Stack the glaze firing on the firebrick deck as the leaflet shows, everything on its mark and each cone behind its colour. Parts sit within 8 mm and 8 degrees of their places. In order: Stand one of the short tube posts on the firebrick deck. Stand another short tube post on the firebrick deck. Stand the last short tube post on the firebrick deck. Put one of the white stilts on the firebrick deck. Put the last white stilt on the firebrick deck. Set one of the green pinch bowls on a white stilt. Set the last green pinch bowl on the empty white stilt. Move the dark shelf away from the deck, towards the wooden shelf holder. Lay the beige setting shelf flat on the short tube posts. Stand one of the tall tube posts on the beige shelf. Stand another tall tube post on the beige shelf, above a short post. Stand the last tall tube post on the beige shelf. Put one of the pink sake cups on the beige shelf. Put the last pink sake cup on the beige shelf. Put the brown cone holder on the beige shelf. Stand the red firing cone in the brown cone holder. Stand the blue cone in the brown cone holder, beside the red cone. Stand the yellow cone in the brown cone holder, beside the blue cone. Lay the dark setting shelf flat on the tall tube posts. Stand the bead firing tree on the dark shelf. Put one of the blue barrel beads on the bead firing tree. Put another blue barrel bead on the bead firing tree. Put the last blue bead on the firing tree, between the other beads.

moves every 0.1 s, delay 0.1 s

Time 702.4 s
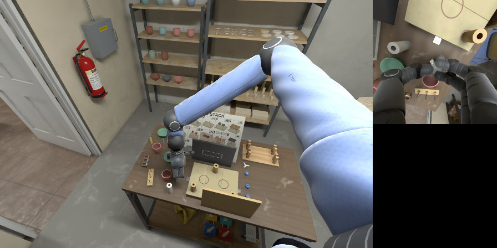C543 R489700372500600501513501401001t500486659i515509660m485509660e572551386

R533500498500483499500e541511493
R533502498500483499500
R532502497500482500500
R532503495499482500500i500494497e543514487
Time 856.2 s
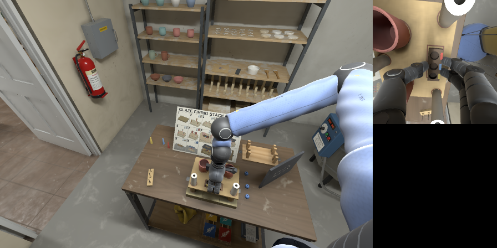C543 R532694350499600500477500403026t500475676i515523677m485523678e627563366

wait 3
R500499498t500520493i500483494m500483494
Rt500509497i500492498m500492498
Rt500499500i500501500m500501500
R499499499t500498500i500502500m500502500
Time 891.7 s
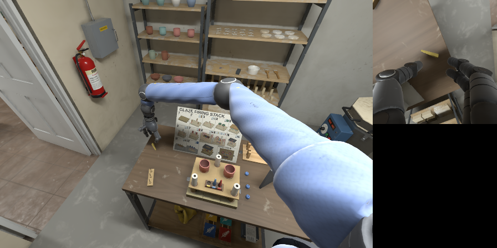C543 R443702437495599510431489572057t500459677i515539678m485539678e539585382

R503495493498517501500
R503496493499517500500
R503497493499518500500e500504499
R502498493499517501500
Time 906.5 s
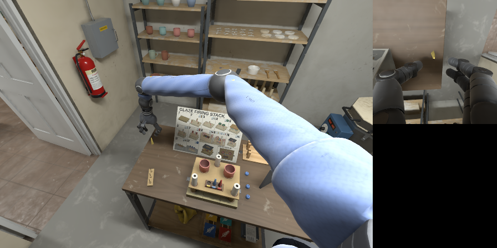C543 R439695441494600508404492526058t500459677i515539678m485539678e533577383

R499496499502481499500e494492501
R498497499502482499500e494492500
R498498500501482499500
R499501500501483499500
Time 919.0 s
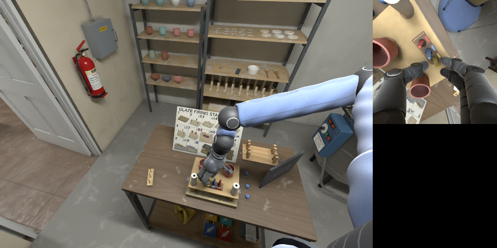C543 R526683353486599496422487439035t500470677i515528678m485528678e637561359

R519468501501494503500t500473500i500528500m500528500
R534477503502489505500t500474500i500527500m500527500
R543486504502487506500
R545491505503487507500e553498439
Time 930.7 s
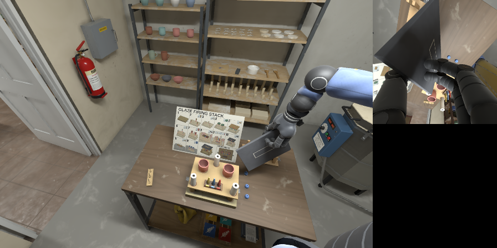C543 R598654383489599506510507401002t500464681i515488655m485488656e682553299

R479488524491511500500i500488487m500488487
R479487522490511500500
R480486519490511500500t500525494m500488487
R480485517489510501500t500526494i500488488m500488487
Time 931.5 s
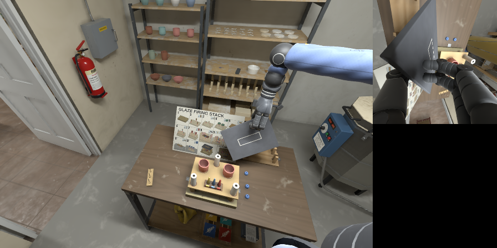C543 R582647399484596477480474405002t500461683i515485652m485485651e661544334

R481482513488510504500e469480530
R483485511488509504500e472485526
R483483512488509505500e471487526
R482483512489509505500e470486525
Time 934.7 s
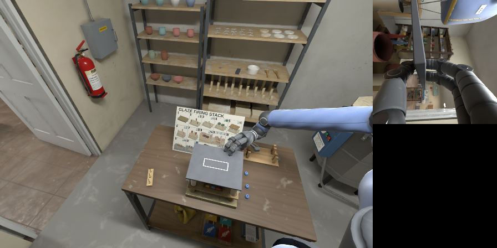C543 R548660373420492441507400504012t500452684i515486654m485488655e653580340

R499496497
R498496497497500503500
R498496498
hold
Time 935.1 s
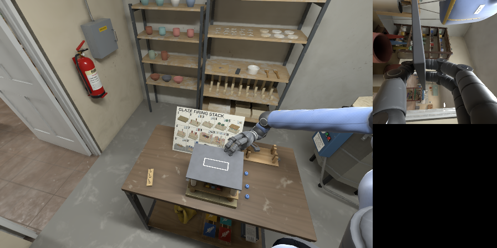C543 R548660373420491441508400505012t500452684i515486653m485487655e653580340

R499497498497500502500
R499498499496500502500
R499499501495500502500
R500500502494500502500
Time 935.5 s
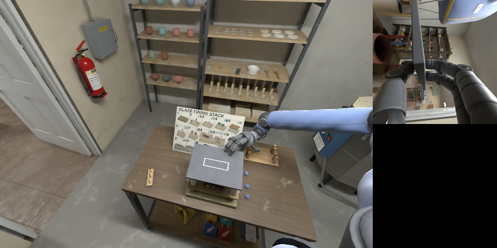C543 R548660374420490441507401507012t500452684i515485653m485487655e653581340

R500501502493500502500
R500501501493500502500
R499501501494500502500
R500503501
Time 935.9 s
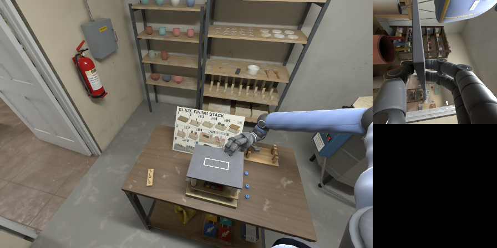C543 R549662375420486442507401514012t500452684i515485653m485487655e651583342

R499502500
R499499499
R498497498
hold
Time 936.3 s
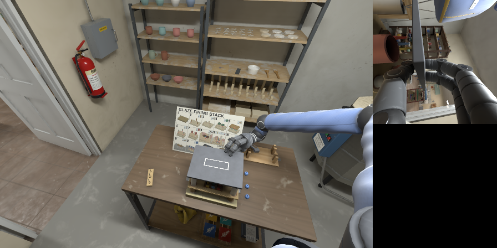C543 R549664376420486442507401515012t500452684i515486653m485487655e649583343

hold
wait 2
R499499498498499503500
R499501498
R498502498498499503500
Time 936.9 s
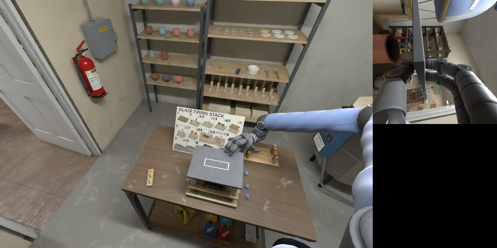C543 R549665376420486442507401515012t500452684i515485653m485487655e648583344

R499501497
R499500497499500502500
R498499497501500500500
R498498498502500499500
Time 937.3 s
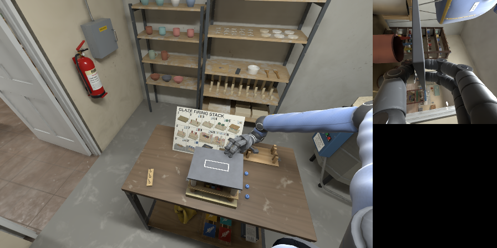C543 R549667376421486441507401514012t500452684i515485653m485487655e647583346

R498497498502500498500
R498497497503500497500
R498497497503500497500
R499497497503500498500
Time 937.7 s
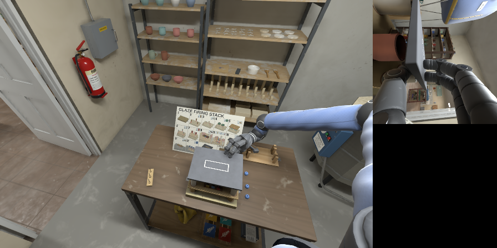C543 R549668376420494440502400508010t500453684i515484652m485486654e648580345

R499498497503500498500
R499498497503500497500
R498498497503501497500
R498497497504501497500
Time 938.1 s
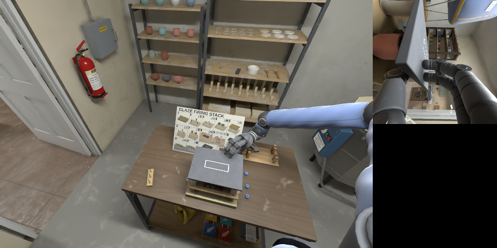C543 R549668375420502440496400502007t500454684i515483651m485485653e650577344

R499498497504500497500
R498497498504500497500
R498498498504501497500
R499499497503501497500
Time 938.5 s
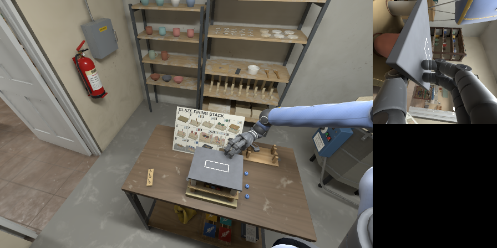C543 R548669375420511441491401495005t500456684i515483650m485484652e653575342

R500499497
R499499498
R499500499500500500500
R499500499
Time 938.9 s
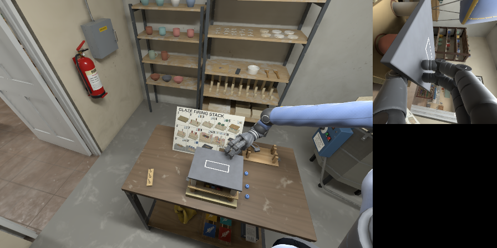C543 R548670374420515442488401491003t500457684i515482650m485483651e654574341

R499500499
R499500498
R499496498499500502500
hold
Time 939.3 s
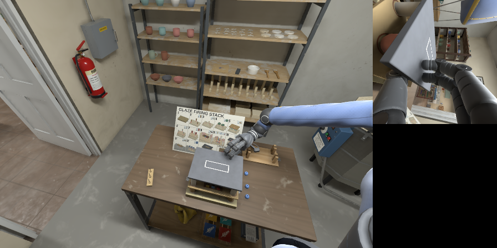C543 R548671374420516442487401491003t500458684i515483650m485483651e654574341

R499497499499501501500
hold
R499496498
hold
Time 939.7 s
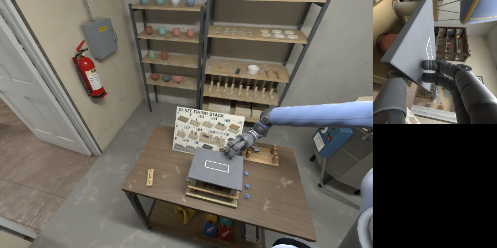C543 R548671374420515442488401491003t500458684i515483650m485483651e654574341

R499497499500500501500t500517496i500504506m500505507
R499497499t500488497i500509509m500509509
Ri500513511m500514511
R499499498501500498500i500512510m500512509
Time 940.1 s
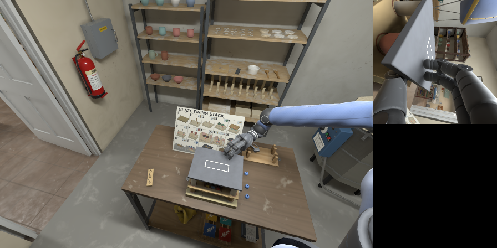C543 R548671375420515442488401491012t500453682i515488656m485488657e654574341

Ri500504506m500504506
Rt500498500i500500504
Ri500498503
hold
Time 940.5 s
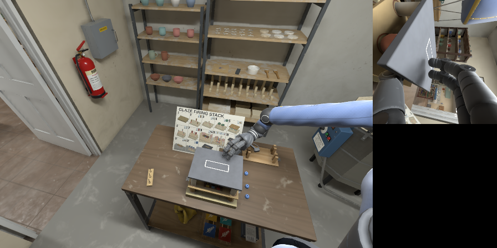C543 R548671375420517442486401490027t500446681i515495664m485495665e654574341

hold
hold
hold
hold
R503497501
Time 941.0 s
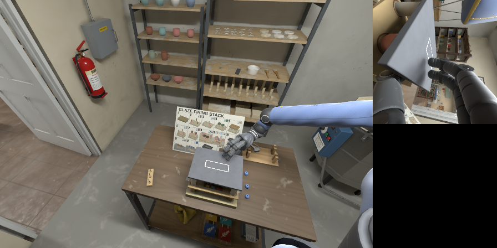C543 R548671375420517442486401490026t500445681i515494666m485495665e654574341

R507496505
R512496509
R517497511
R520497514
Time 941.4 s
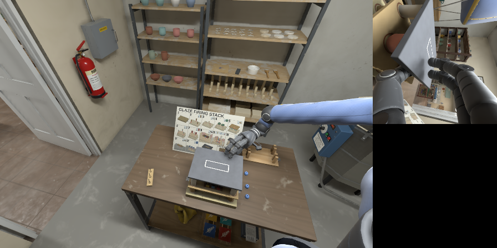C543 R553670378420517442486401490026t500445681i515494666m485495665e653572342

R521496516
R521493515
R519489514
R515484510501500500500
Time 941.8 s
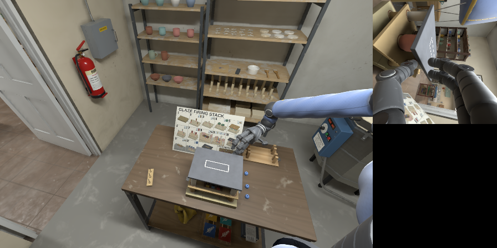C543 R562669385420517442486401490026t500445681i515494666m485495665e649567347

R509481506
R504486501
hold
hold
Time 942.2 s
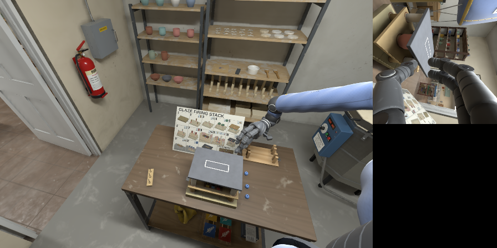C543 R566663388420517443486402489026t500445681i515494666m485495665e649561348

R498499499
R497498499t500497497i500527510m500526511
R490493499499499497500t500504495i500539512m500539513
R482488499498497494500t500505496
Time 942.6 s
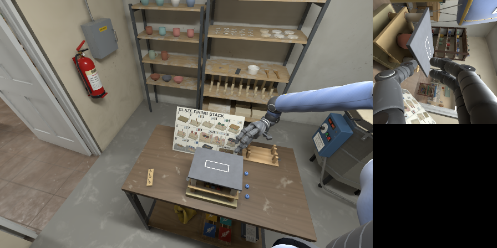C543 R566663388420517442486402490038t500444680i515505671m485505671e649561348

R472483500498496492500t500507498
R465482502497495489500t500511499
R461483501497495487500t500512500i500503501
R459484500498495485500t500512500
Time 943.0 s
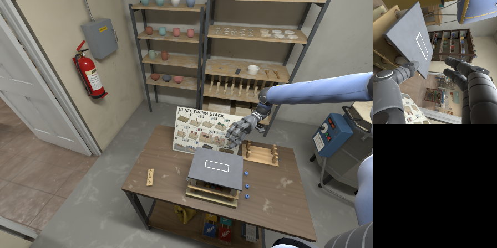C543 R553657389427526437473404493056t500454677i515532678m485533678e645557352

R459486499499495484500t500502500i500498500m500498500
R459488498499495483500t500508498i500492498m500492498
R461492497500496483500t500502500i500499500m500499500
R462494497501497483500t500510498i500496499m500496499e471487520
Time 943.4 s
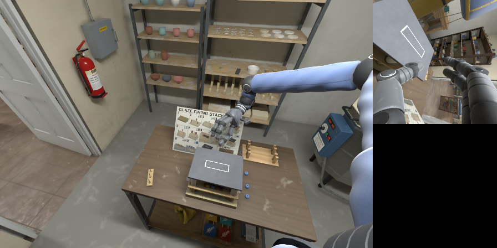C543 R537652389439541432451413492043t500464676i515529677m485529677e636552359

R463497496502497482500t500500501i500505501m500505501
R464500496503498482500
R466502496504499482500
R467505495505499482500
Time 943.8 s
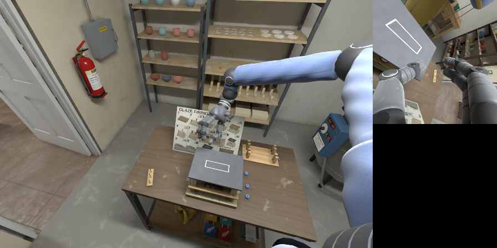C543 R522653388455557431430430488044t500466676i515532678m485532678e625548367

R467506496506500483500
R467509496507500484500
R467511496508501484500
R468513497509501484500e461494516
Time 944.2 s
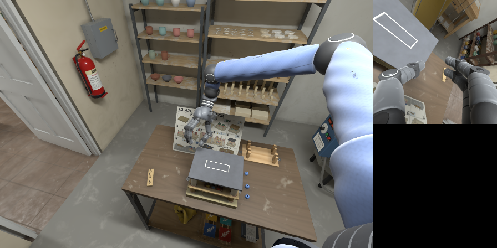C543 R509657387472572437415451482046t500465677i515533678m485533678e611546374

R467515497511502485500e460495514
R466516496512502486500e460499513
R466518496512503487500e461501513
R465521496512503488500
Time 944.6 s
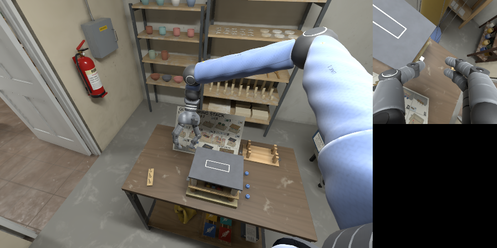C543 R495664387487585449406474479046t500465677i515533678m485533678e595543380

R463523495513503490500
R463524494514503491500
R462525493514504493500
R461526492514504495500e459512506
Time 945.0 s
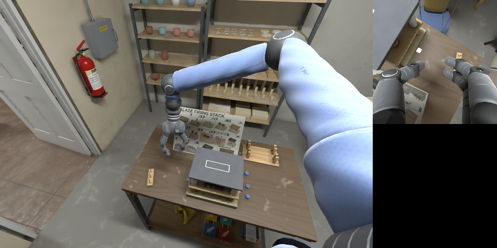C543 R480676386499594466402492481046t500465677i515533678m485533678e576546385

R460528489514504496500e457513506
R460528488514504497500e457517504
R460528487513504499500e459520502
R461529485512504500500e460523500
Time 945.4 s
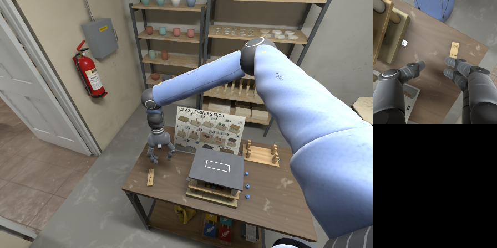C543 R464688383503599485401501487046t500465677i515533678m485533678e557552387

R464527485511504501500e466522498
R470524486509503502500e471521497
R477519488507502502500e477517497
R485516490505501501500e486514498
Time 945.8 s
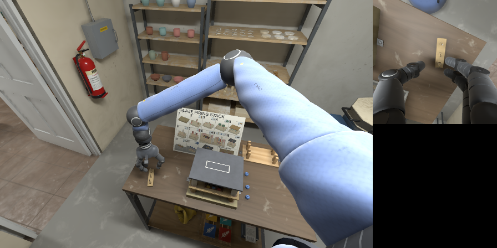C543 R450701377502600498400502492046t500465677i515533678m485533678e541561386

R492507495503501501500e494508499
hold
hold
R500500499
